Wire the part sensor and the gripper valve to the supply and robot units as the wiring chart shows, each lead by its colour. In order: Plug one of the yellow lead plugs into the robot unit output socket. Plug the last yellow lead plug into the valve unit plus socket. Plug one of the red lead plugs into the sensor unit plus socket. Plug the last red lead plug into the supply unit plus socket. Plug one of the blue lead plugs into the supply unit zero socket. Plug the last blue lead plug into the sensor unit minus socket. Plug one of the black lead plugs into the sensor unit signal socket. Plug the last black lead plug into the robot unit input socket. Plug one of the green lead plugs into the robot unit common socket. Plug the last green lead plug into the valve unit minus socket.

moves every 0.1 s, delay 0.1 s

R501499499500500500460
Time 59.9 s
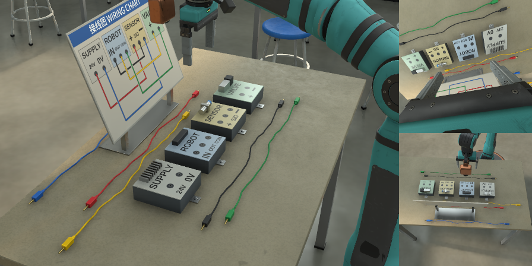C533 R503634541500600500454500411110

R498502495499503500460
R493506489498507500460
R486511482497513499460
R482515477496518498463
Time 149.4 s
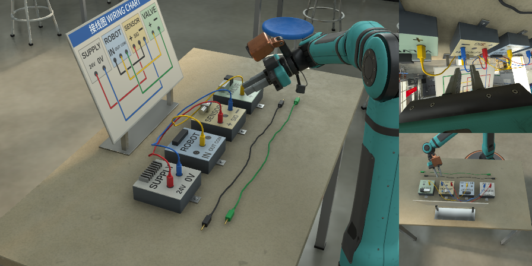C533 R538681587417555496511509401022

R512469505511489483500
R514471507511489483500
R517475509511489483500
R518481510511489483500
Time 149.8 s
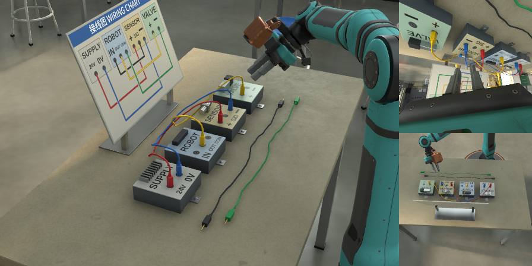C533 R543669589433574494529519406022

R519487511512489483500
R520492511512489483500
R521496512512489483500
R521499512511489483500
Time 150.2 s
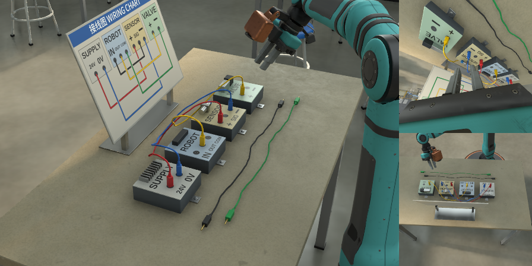C533 R549665594450586497546524414022

R521500513511490483500
R520501513511490483500
R520502512512490483500
R519507511512489482500
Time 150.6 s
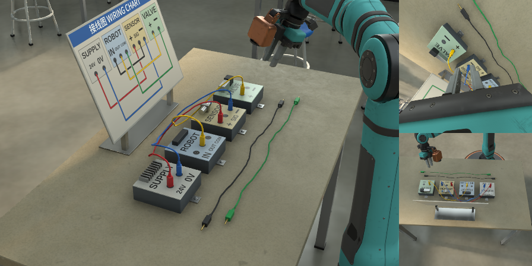C533 R556665598466594503559524423022

R518511511512489482500
R516517510511489482500
R514521509511489483500
R512525507511489483500
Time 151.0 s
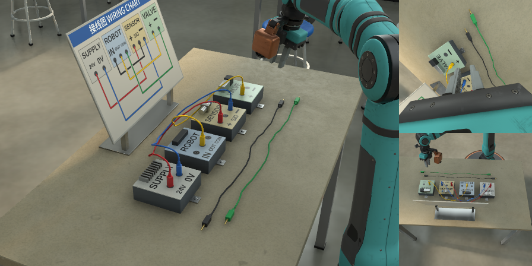C533 R563670603488598515575518437022

R510528506512490483500
R508532505512490483500
R507535505512490483500
R506537505510490484500
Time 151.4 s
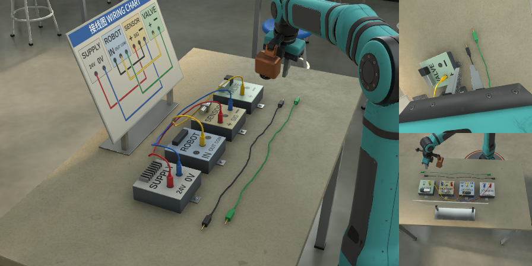C533 R566679605504597526585511448022

R505537505509491487500
R504534505506494491500
R503530504504497495500
R502521502
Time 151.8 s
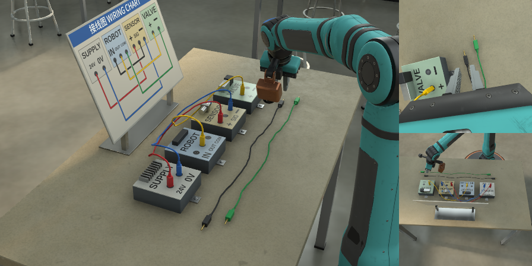C533 R568693608516591537591501458022

R501511500
hold
hold
R501506502
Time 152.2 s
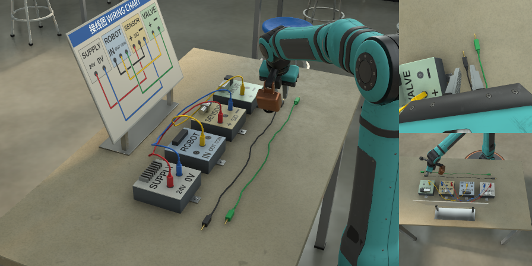C533 R568698608517591539591500459022

R502513505
R503519507500499500500
R504519507
R503517506
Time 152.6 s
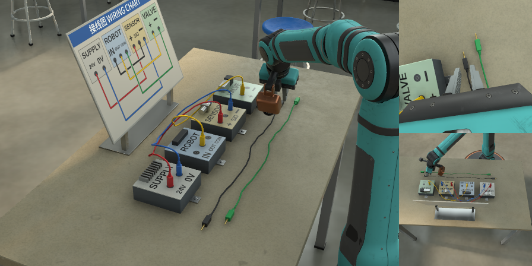C533 R569703610517591539591500459022

R503515505
R502510504
R502506503
R501503501
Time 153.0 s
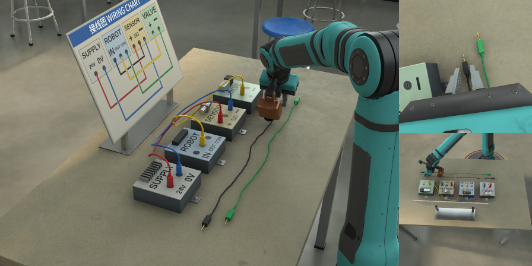C533 R569708612517591539592500460022

hold
hold
hold
R501498499500500500478
hold
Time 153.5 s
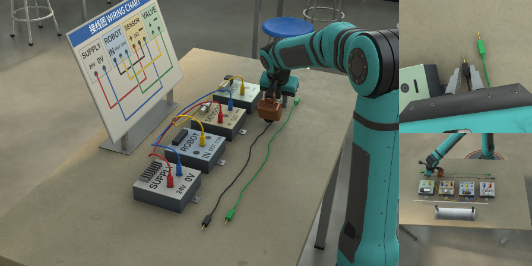C533 R570709613517591539592500460022

hold
hold
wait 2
R499489497500501501500
R499478496500502502500
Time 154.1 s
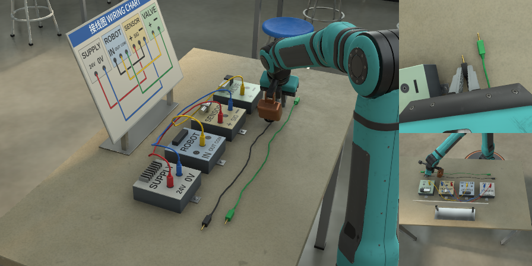C533 R570709613517591539591500460012

R498467494498504506500
R497462494496507510500
R496460494495510514500
R494460493494512516500
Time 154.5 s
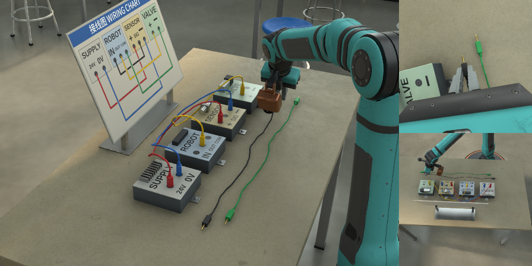C533 R569699611512593535589506454012

R492462492493513517500
R491463491493513518500
R490464489493513518500
R488464487493513518500
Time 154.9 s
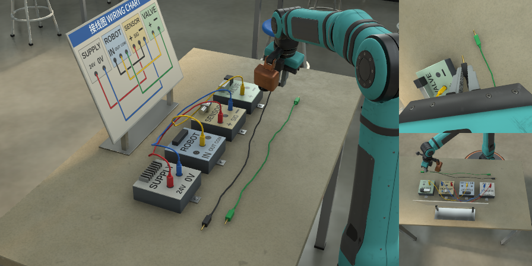C533 R566687609499596528579517441012

R485464485493514518500
R484466484493514518500
R482470482493513518500
R481474481493513518500
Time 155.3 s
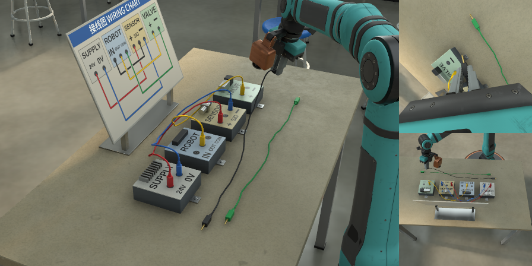C533 R561675605482596521563528427012

R479478480494513518500
R478481479494513518500
R478484478494513518500
R478486478493513518500
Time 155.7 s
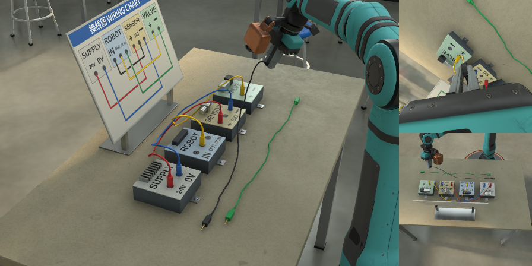C533 R554667598465592518544533416012

R479486478493513518500
R479486478493513518500
R479488479493513518500
R479491479493513518500
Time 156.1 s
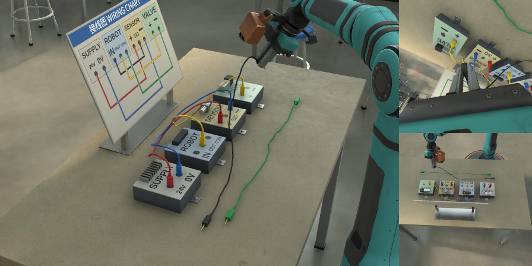C533 R546663591449584518522533408012

R479496479494513518500
R479501479494513518500
R480505480494514518500
R482509482493514518500
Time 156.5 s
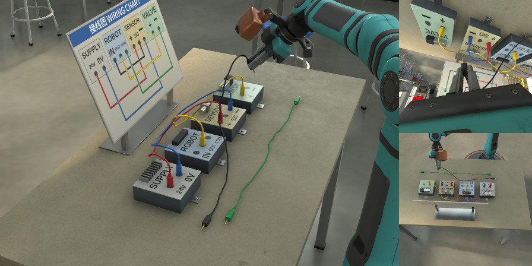C533 R538661583433571521498526404012

R484513485493513518500
R485517487493513518500
R485521489494513518500
R486523491494513518500
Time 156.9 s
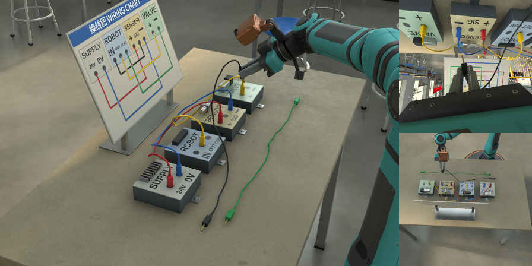C533 R532666579424560527479517404012

R487526494494512516500
R488528497495511514500
R490527499496508510500
R493524499498505506500
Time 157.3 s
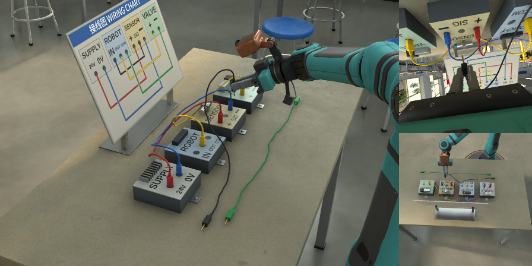C533 R527675577418546535463504407012

R496514499
R498507499
hold
hold
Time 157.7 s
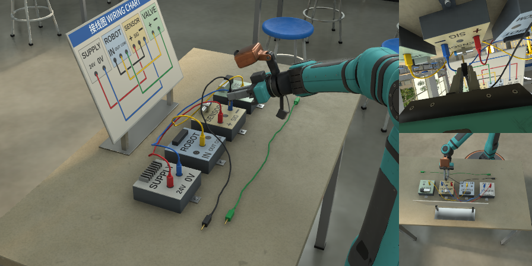C533 R525681577417542537459500409012

hold
R498503500
R495508501500500501500
R493513501
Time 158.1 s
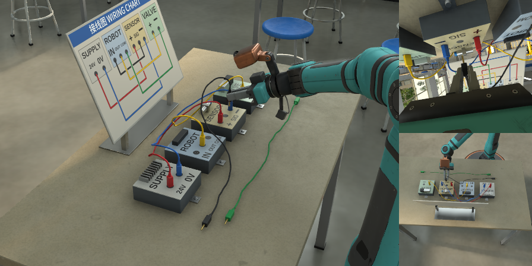C533 R525682577417542537459500409012

R494514501
R496513500
R498511500
R500509499
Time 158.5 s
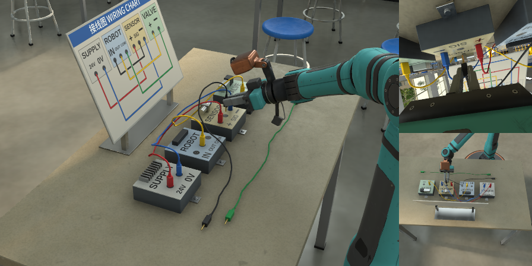C533 R523687578417542537459500409012

R501508499
R501507499
R500507499
hold
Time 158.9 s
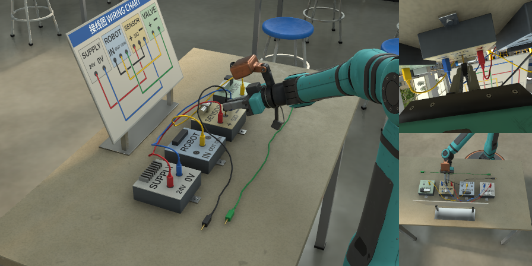C533 R523691578417542537459500409012

hold
hold
R501504498
R501509498
R501512499
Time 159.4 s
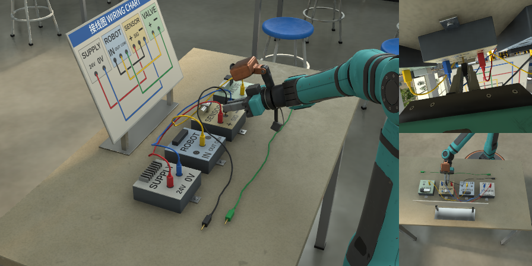C533 R522692578417541538459500409012

R500512499
hold
hold
R500501499
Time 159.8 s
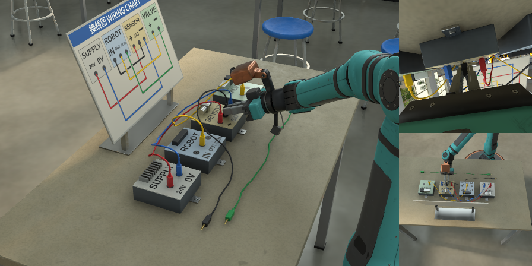C533 R523695578417541538459500409012

R500498499
hold
hold
hold
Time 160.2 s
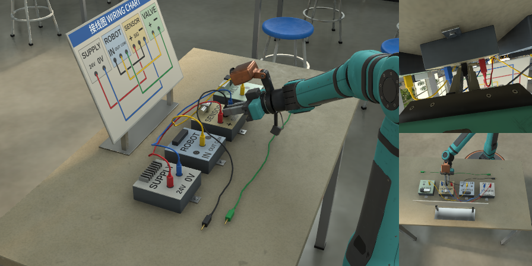C533 R522695578417542537459500409012

R501498498500500501510
hold
hold
R500498499
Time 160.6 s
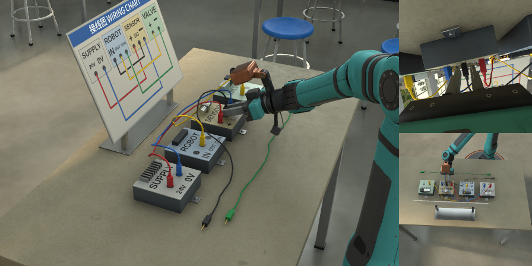C533 R523695578417541537459499409022

R504495498
R511489495
R518479491498502499500
R522470489494505497500
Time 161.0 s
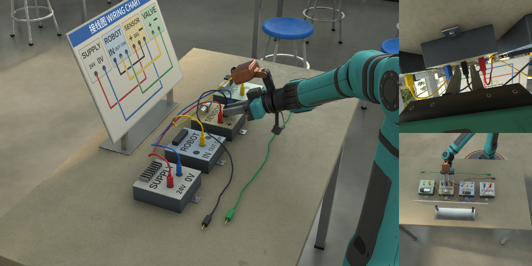C533 R524694578417541537459499409022

R520465488489508495500
R517464487485511494500
R511466485483513493500
R504468481483513493500
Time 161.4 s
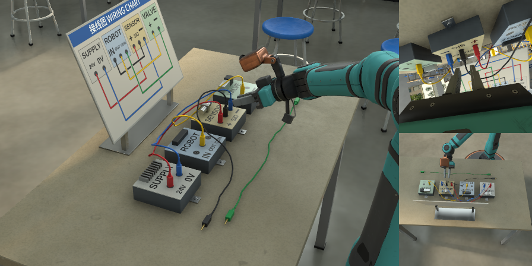C533 R531683574422549539451491413022

R499470476483513493500
R495473471483513493500
R493473464483513493500
R491476457483513493500
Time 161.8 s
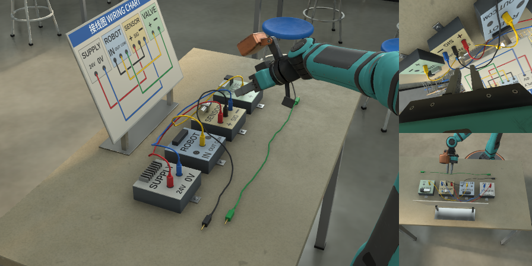C533 R531672565434565538435477427022

R489479450483513493500
R487483444482514493500
R486488440482514493500
R486493438481514493500
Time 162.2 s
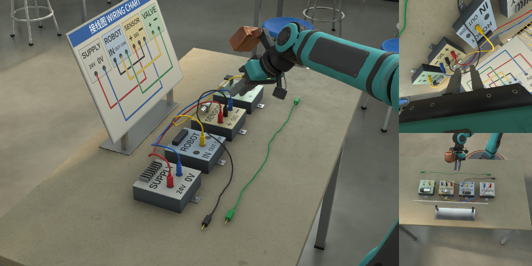C533 R527666550445576533424471442022

R486498436481514493500
R485500436481514493500
R484501435481513493500
R484502435481513494500
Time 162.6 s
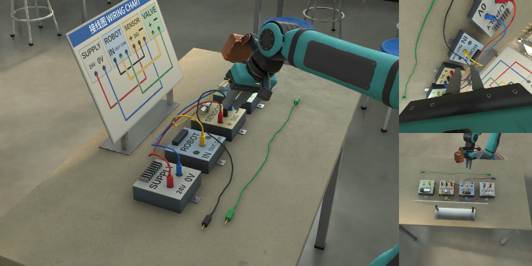C533 R521664525458588523412467466022

R485503436481513494500
R485506437480513493500
R486510442480513493500
R487515447480513493500
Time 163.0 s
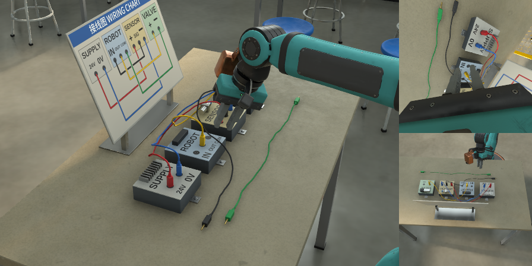C533 R515666503468594508406469488022

R490519454480513493500
R491523461480513493500
R493526468480514493500
R495528474480514493500
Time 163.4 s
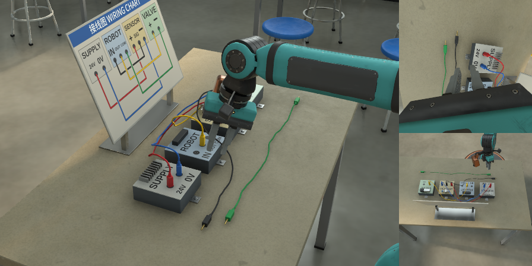C533 R512672489476597494403476508022

R497531480480514493500
R498534486480513493500
R498536490482512494500
R499537491485511494500
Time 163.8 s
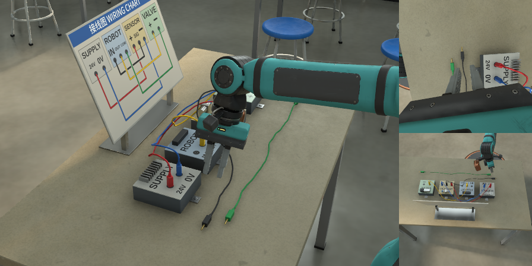C533 R510682482481595475405489529022

R499535492489508496500
R499531493
R499522496497502499500
hold
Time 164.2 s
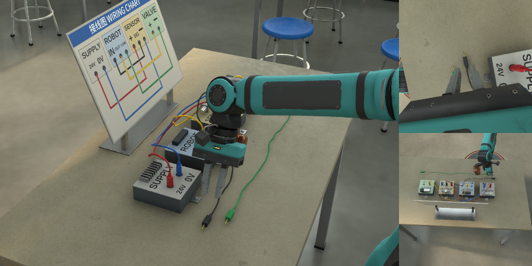C533 R509695479483591463408499540022

hold
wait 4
R501500500
hold
hold
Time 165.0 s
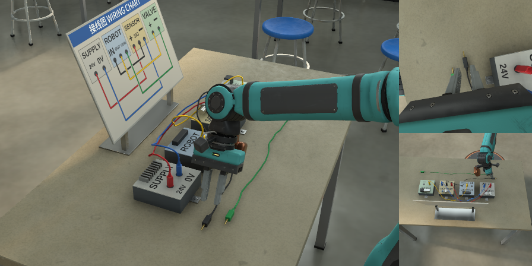C533 R509698479483591462408500540022

hold
R500506497
R498513494
R497519492
R497520491
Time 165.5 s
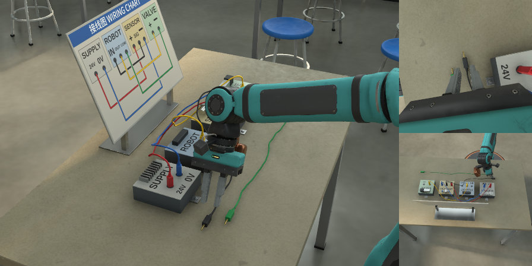C533 R509700478483591462408500540022

R497518492
R498515493
R498510495
R499507496
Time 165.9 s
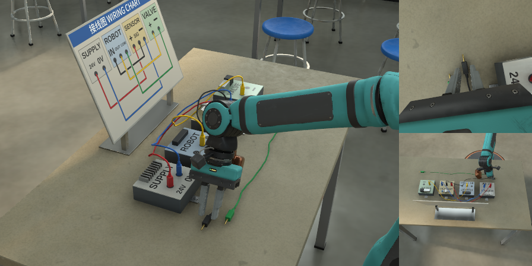C533 R508708475483591462408500540022

R500504497
hold
hold
hold
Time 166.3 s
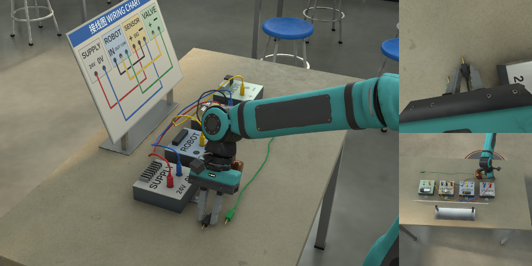C533 R507709474483591462408500540022

R501499500499500500478
hold
hold
hold
hold
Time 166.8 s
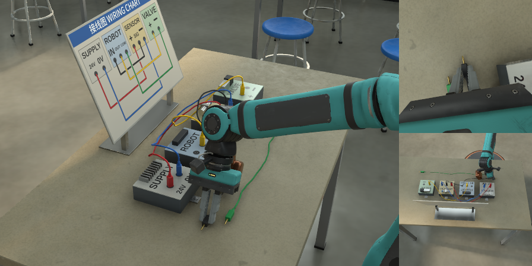C533 R507709474483591461408500540012

hold
R501489501501500501500
R502478503503499501500
R503466505507497501500
R503460506511495501500
R502457508516493501500
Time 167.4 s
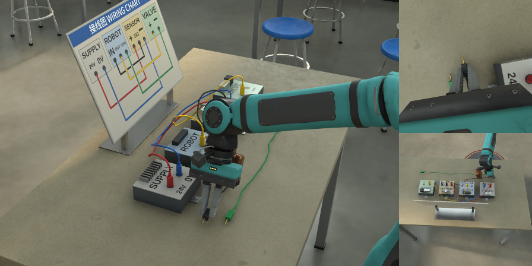C533 R508703475483592464408498539012

R501457510519491501500
R501457512520490501500
R500458514521490501500
R500458517521491502500
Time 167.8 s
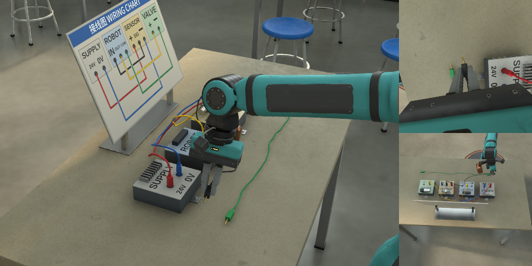C533 R508689479485597482405490528012

R499460520521491502500
R500463523521491502500
R499467526521490501500
R499473529522490501500
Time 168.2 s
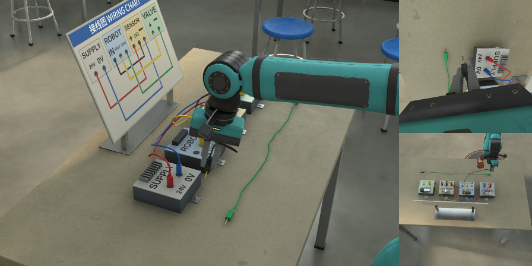C533 R508675486484599506402483514012

R498478531522490502500
R498481531522491502500
R498482531521491502500
R499483531521491502500
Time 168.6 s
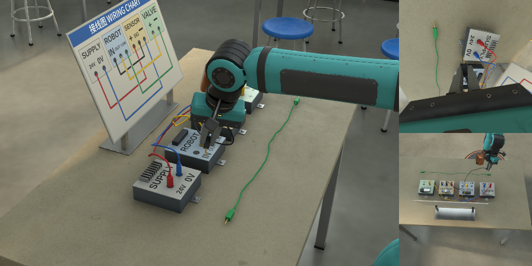C533 R507666498480593531402480495012

R499485531522490502500
R498490531522490502500
R498495531522490502500
R498502530522490502500
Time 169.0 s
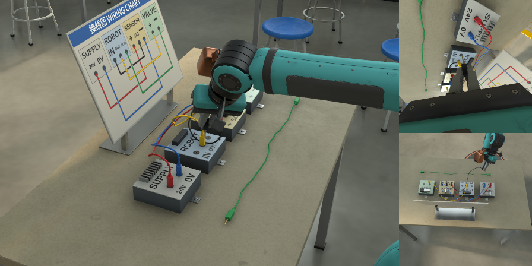C533 R506661509473582551404482478012

R498507528522491502500
R498514526522491502500
R498518523522491502500
R497523521521490502500
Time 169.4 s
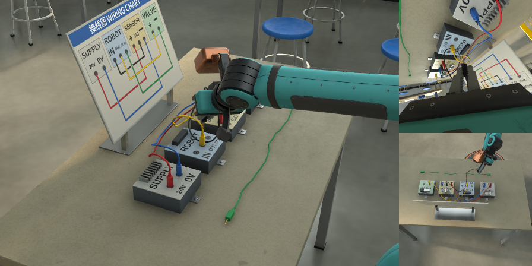C533 R505664519465566567408488464012

R496527519521490501500
R496530517518491501500
R495532514515493501500
R496529510510495501500
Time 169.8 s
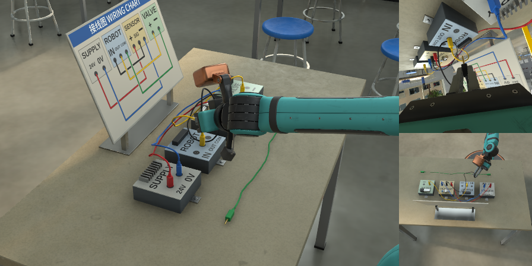C533 R504672525457549576412496453012

R497525507506497501500
R499516504
hold
hold
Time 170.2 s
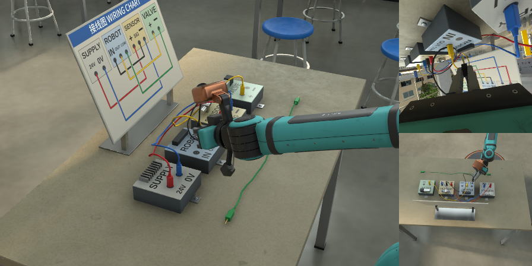C533 R502681528453542578414500449012

hold
hold
R499504502
R497510504
R496515506
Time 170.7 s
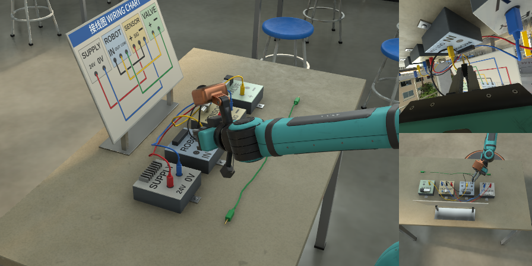C533 R502682528453542578414500449012

R497516506
R499514504
R500512502
R501510500
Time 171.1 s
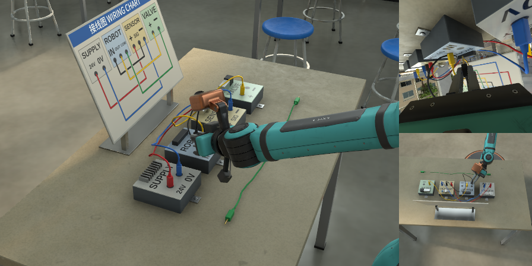C533 R501687530453542578414500448012

R501509500
R501508500
R501507500
hold
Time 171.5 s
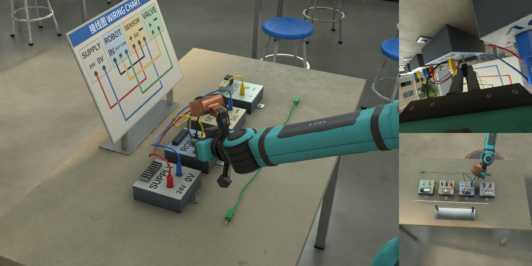C533 R501691531453542578414500449012

R500502499
hold
hold
R500505499
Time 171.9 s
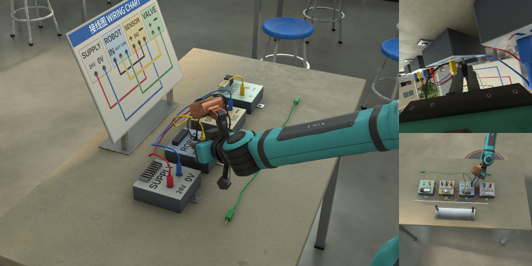C533 R501692531453541578414500449012

R500509499
R500512500
R500512500
R500509500
